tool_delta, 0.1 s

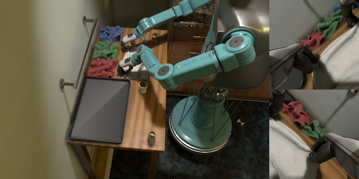R -40 1095 1124, -1 100 0, -100 -1 9, 4, tips 16 40 122, 21 58 123, 4 61 123. L -52 1095 931, -1 100 0, 100 1 -9, 1, tips 16 -42 121, 21 -56 123, 4 -60 123. Base. Camera 1107, 0 81 59, 100 0 0

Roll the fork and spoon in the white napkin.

R500496504501500500496t501509497i500493499m500496500 L499504504499500500499t501492498i499506499m500504500
